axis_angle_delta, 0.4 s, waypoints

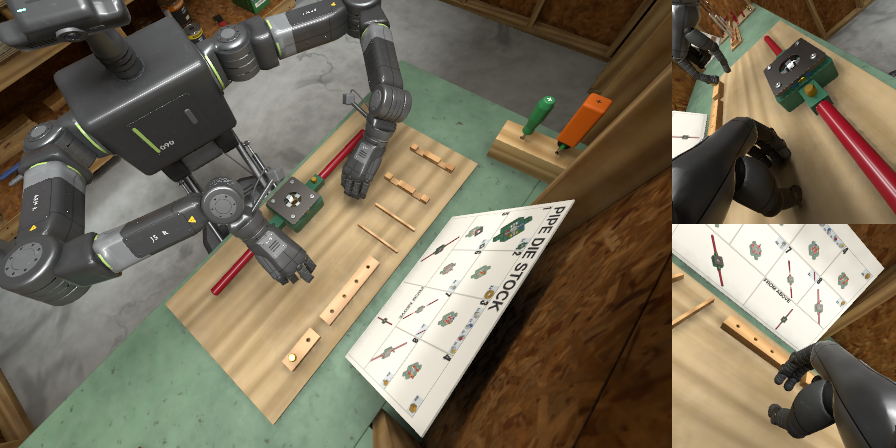R 555 64 94, 6 -1 -100, 96 26 6, 24, tips 15 27 124, 23 66 125, 6 66 125, -10 41 66, -22 40 59. L 430 308 27, 0 0 -100, -26 96 0, 36, tips 15 -21 125, 21 -71 126, 4 -72 125, -13 -73 122, -28 -75 109. Base. Camera 797 75 742, -39 15 -91, 57 82 -10

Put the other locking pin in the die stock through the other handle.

right position: 9.6 -7.9 0.0; rotation: 0.78 -0.57 -0.26 1.5; thumb: 0.0 0.0 0.0; index: 0.0 0.0 0.0; middle: 0.0 0.0 0.0; ring: 0.0 0.0 0.0; little: 0.1 -0.1 0.1
left position: -0.2 0.1 -0.5; rotation: 0.12 0.96 -0.26 0.3; gripper: 3.7; thumb: 0.1 0.0 0.0; index: 0.1 -0.2 0.0; middle: 0.0 0.1 0.0; ring: 0.0 0.0 0.0; little: 0.0 0.0 0.0
base: 0.0 0.0 0.0
